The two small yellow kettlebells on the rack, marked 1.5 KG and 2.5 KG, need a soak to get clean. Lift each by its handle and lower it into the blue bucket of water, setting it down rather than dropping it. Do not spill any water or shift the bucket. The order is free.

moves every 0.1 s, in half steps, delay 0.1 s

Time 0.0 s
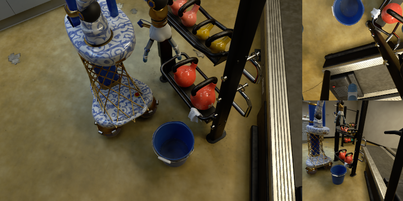C557 R495689436500600500587500550142t500418647i571541647m429541647e433601482

hold
R506500503500504500500t500506500i495497500m505497500
R513502508502510500500t500512500i490494500m510494500
R524502515504518501500t500511500i490494500m510494500
R536504521506526501500t500502501i497499501m503499501
R547504526506532501500t500509502i487493503m513493503
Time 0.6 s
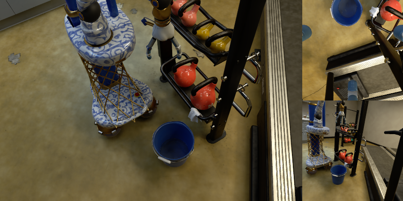C557 R501689440499600503594500535125t500429648i561535648m439535648e436603481

R551506529506536501500t500500499i498499499m502499499
R552506531508538501500t500500498m500500498
R552506531508538499500t500499499i501500499m499501499
R552506531508538499500t500512501i486492501m514492501
R552506533506538497500t500501500i502501500m498501500
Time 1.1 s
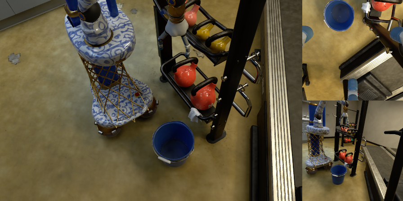C557 R514691448500600509600499504110t500435647i554531648m446531648e445607480

R552506531506536497500m495503499
R550504531506536497500
R552506531508538497500
R552506531507538495500
R550506531507538495500
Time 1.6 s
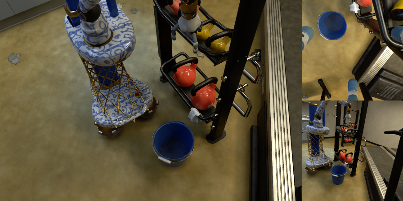C557 R530692457508599514594498465119t500432647i559534647m442534647e452611480

R550506533507538495500
R552506531505538495500
R552504531505538495500
R550504531505538493500
R550506533505538493500
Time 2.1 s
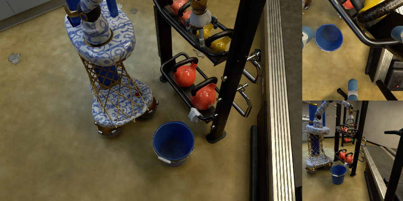C557 R544694466517597514575496434119t500432647i559534647m442534647e458614484

R550506533505536493500
R552506531505536493500
R548504531503536492500
R543504528503532494500
R533502523501524494500
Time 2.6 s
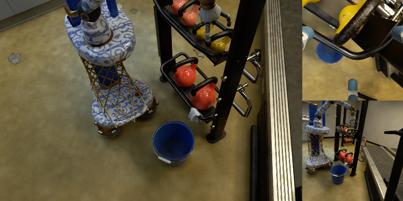C557 R556695473526596511552496415120t500432647i559534647m442534647e464617489

R523502513501516496500
R511502508500510498500
hold
hold
hold
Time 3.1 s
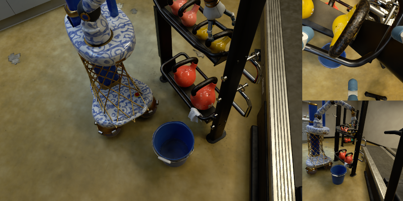C557 R559696475528596509545495411120t500432647i559534647m442534647e465618491

hold
R502502500t500502500
R507514505t500509500i496498500m504497500
R513532510500502500500t500513500i491495500m509494500
R519548513t500510500i491495500m510494500
R523556513500502500500i491495500m510494500
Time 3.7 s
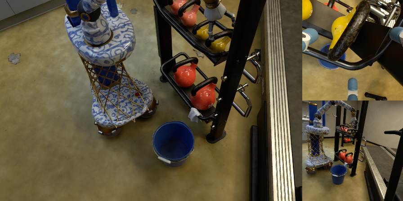C557 R562702477528596509544495410100t500444647i552530647m449529647e468621491

R523560511t500503500i491495500m510494500
R521558507t500503500i491494500m510494500
R516548504t500505500i490494500m510494500
R510536503t500507500i490494500m510494500
R504518503t500508500i489494500m511494500
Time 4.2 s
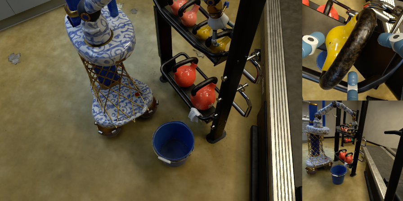C557 R567716479528596509544495410074t500451647i538522647m464521647e475628491

Rt500512500i489494500m511494500
Rt500512500i489494500m511494500
Rt500512500i488493500m511494500
R500500500t500512500i490494500m505497500
Rt500513500i494497500m505497500
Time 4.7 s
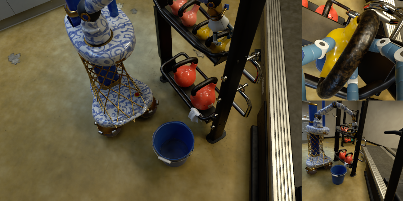C557 R567717479528596509544495410041t500467647i523513647m478513647e475629491

Rt500506499i494496499m505497499
Rt500506499i494496499m505497499
Rt500505500m505497500
Ri495497499m504498500
Rt500504500i495496499m504498500
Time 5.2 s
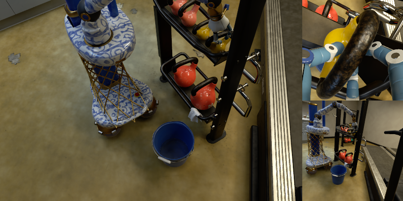C557 R567717479528596509543495410022t500479646i515510647m485509647e475629491

Rt500505500i495496500m505497500
Rt500505500
Rt500502500i495496499m505497500
Rt500499500i494495499m505497500
Ri494494499m505497500
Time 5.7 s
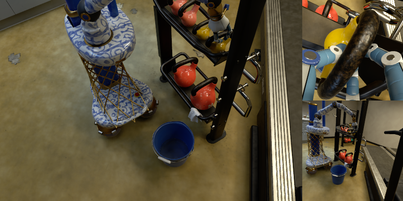C557 R567717479528596509543495410011t500483647i511509648m491505647e475629491

Ri494494499m505497500
Rt500505498i494494496m505497497
Rt500515494i483487488m515491489
Rt500522489i473482478m524486480
Rt500522487i471481474m525486478
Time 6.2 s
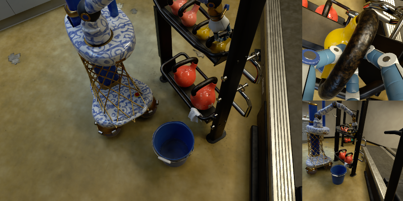C557 R567717479528596509543495410001t500486646i507507647m497501645e475629491

Ri473481476m523488481
Ri477479478m522491483
Rt500520488i481477480m522492484
Ri482476480m522493484
R498486502
R497470504i482475480
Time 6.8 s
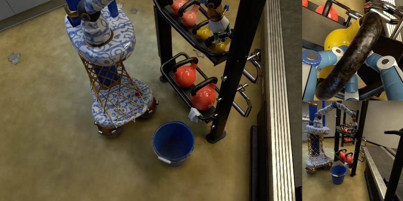C557 R567717479528596509544495410000t500488645i500509645m499498642e475629490

R494450503m523494485
R486424498i479479479m523490482
R473394492
R465394487m523490481
R456406484500502500500
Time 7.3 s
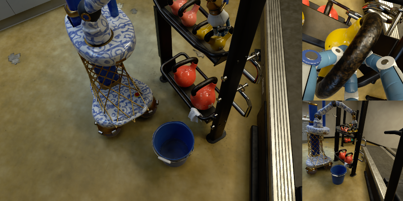C557 R564703478529595508543495410001t500487645i499509645m498498643e468621491

R446420479500504500500
R435430473502510502500
R424444464502516502500
R415462457500520502500
R411476452500524502500
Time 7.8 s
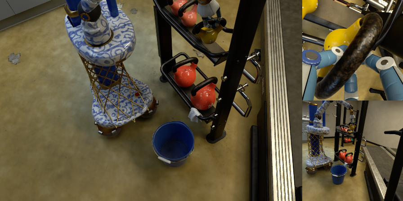C557 R546689469530595505533495406001t500487646i498509644m498497643e452608492

R414494448500530502500
R424512450500534502500
R436526449500536502500
R446536451502536502500
R452542451502536502500
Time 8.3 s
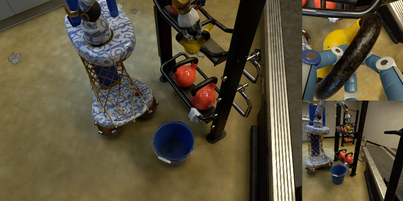C557 R528697455531595496502495400001t500487646i498509644m498497643e443603492

R456548454500536502500
R459550456500536502500e522512499
R463552457500538502500e531516496
R467556457500536502500
R467562457500536502500
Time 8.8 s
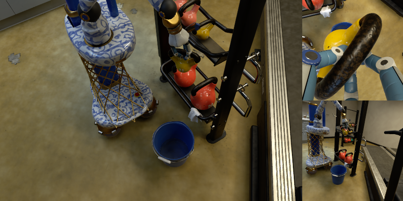C557 R519713443527595487472495404001t500487646i498509644m498497643e449606490

R467568457500536500500
R471574460500534500500
R472580464500530500500
R476584471500526500500
R479586475502522500500
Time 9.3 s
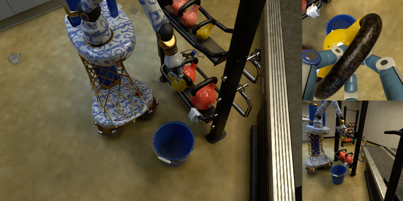C557 R512737432522595478444494417001t500487646i498509644m498497643e462617482

R484586482502518500500
R487582488500514500500
R489572494500508500500
R494554499502504500500
R496532501
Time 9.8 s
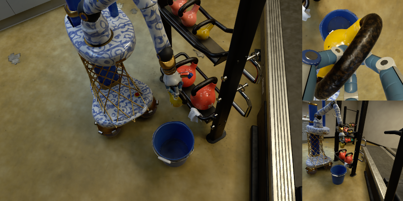C557 R509763427518595475433493426002t500487646i498509644m498497643e472633472

R497512504
hold
hold
hold
R497484504
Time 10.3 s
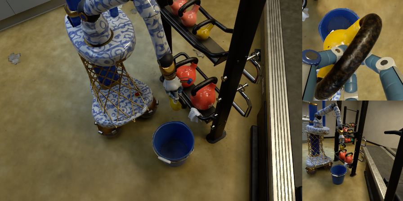C557 R509768427518595475433494426002t500487646i498509644m498497643e473636470

R497490504e494496503
R498500502e494504503
R498508502e494512503
R496514501e494518503
R496520503e494526503
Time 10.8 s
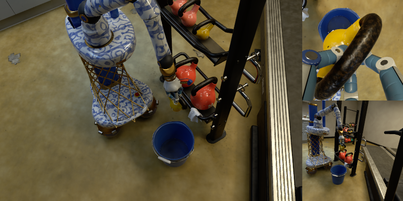C557 R509772427518595475433494426002t500487646i498509644m498497643e473640470

R497528504e494532501
R497534504e496538499
R498532502e496536499
R498528502e494532501
R498522502e494528503
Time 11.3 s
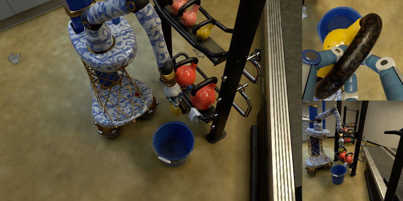C557 R509784427518595476433494426002t500487646i498509644m498497643e473653470

R498524502e494528503
R498522502e494528503
R496524503e494528503
R497522504e494528503
R498526502e494530503
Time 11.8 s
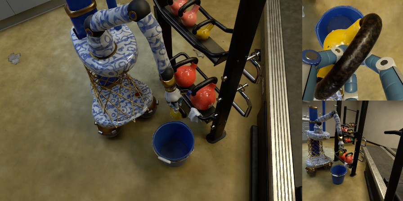C557 R509795427518595475433494426002t500487646i498509644m498497643e473664470

R498524502e494530503
R498522502e493528505
R498524502e494530503
R497528504504500501500e494532501
R497528504e494532503
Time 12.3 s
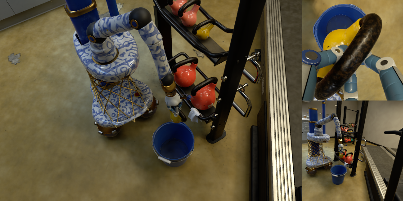C557 R509808427518595476433494426002t500487646i498509644m498497643e473675470

R498526502e494532503
R498526502e494532503
R498528502e494532503
R498528502e496532503
R498522502e493528505
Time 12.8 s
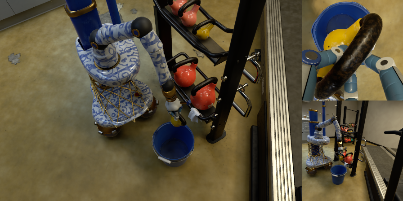C557 R509819427518596476433494426002t500487646i498509644m498497643e473687470

R498524502e493530505
R497528504e494532503
R497530504e496532503
R498524502e496530503
R498520502e493526505
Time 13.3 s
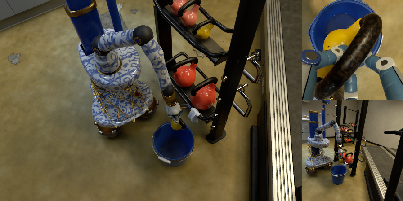C557 R509831427518596476433494426002t500487646i498509644m498497643e473698470

R498524502e494530503
R498526502e494530503
R498522502e493528505
R498512502e491520511
R497504504e494522501
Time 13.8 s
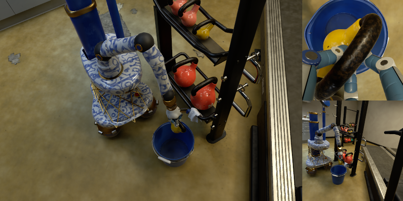C557 R509840427518596476433494426002t500487646i498509644m498497643e473708470

R500494502e498512500
R500486502
hold
hold
hold
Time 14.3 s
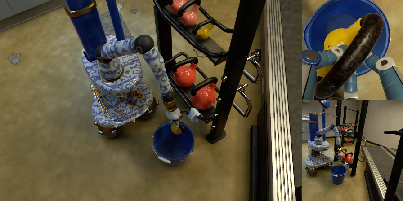C557 R509842427518596476433494426002t500487646i498509644m498497643e473710470

R495500495
R489520489
R480542481502498500500
R477558475
R474574470
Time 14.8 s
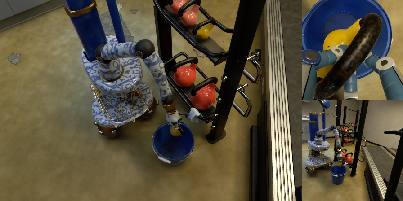C557 R506851424518596477434494425002t500487646i498509644m498497643e473718462

R472584468500496498500
R472586468
R474584470
R477582475502498500500
R479580477
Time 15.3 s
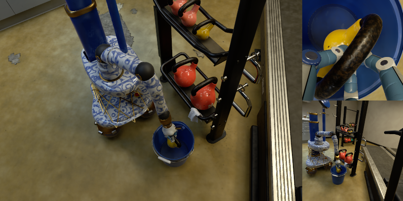C557 R499880415518596477435494424002t500487646i498509644m498497643e470743446

R484576484
R489572491500498498500
R494566497
R498558502
R500548502
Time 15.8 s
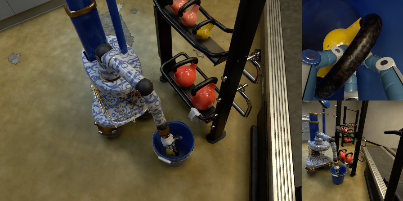C557 R497902412519595477436494424002t500486646i498509644m498497643e467766443

R500542502
R500534502
R500530502
R500524502
R500520502
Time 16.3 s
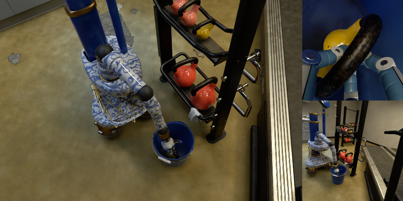C557 R497917412519595477436494423002t500487646i497509644m498497643e465781447

R500516502
R500512502
R500508500
R500504500
hold
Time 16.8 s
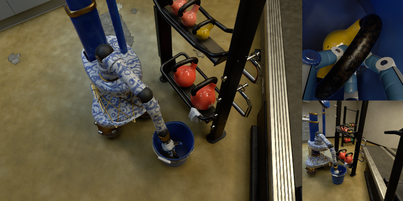C557 R497923412519595477436494423001t500487645i497509644m498497642e464788449

R498502502m522491483
hold
hold
R500512502t500516491i486483485m517493488
Rt500506498i495494496m506498497
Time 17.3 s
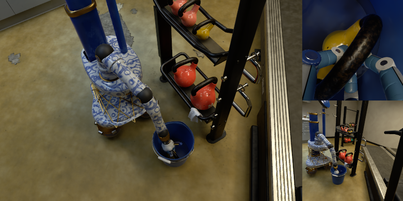C557 R497923412519595477436494423001t500487645i497509644m499496642e464789450

Rt500499500i501500500m499500500
Rt500499500i501500500m498501500
Rt500493500i513504501m488508502
R498500502t500488500i518506501m483513503
Rt500484500i523504502m479515504
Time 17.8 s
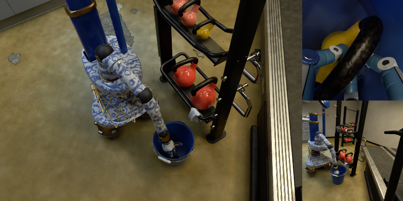C557 R497924412519595477436495423010t500481646i504512645m493500643e464790450

Rt500482501i522505502m480514503
Rt500482500i521506501m481512501
Rt500487500i515506500m486509500
Rt500495500
Rt500501500i504501500m496503500
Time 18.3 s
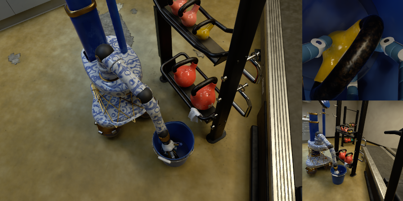C557 R497924412519596477436495423067t500456647i535521647m465520646e464790450

hold
Ri501500500
hold
hold
R494482501
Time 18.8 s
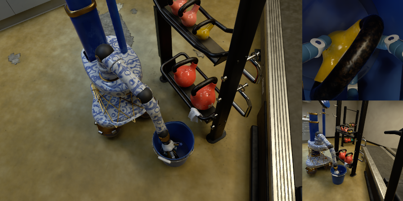C557 R497924412519596477436495423068t500458647i536521647m464521646e464790450

R490464503
R489448507
R489436511
R493422509e514412482
R499414506e517408490
